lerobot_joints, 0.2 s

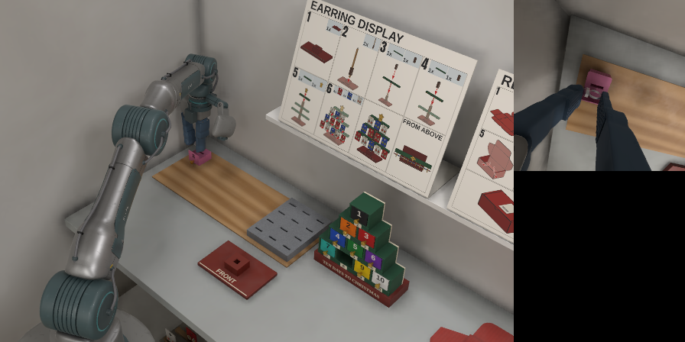R joints -27 54 49 2 81 -155, 661 323 62, -9 -1 -100, 2 -100 1, 28. Torso joints 26. Base. Camera -416 -935 1277, 57 54 -62, 69 -72 0
{"j1.pos": -26.5, "j2.pos": 54.0, "j3.pos": 49.2, "j4.pos": 1.8, "j5.pos": 81.5, "j6.pos": -154.7, "grip.pos": 31, "t1.pos": 26.4, "forward.pos": 0.0, "left.pos": 0.0, "turn_left.pos": 0.0}

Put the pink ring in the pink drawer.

{"j1.pos": -27.7, "j2.pos": 60.2, "j3.pos": 38.2, "j4.pos": -1.6, "j5.pos": 90.5, "j6.pos": -153.8, "grip.pos": 25, "t1.pos": 26.4, "forward.pos": 0.0, "left.pos": -0.2, "turn_left.pos": 0.0}
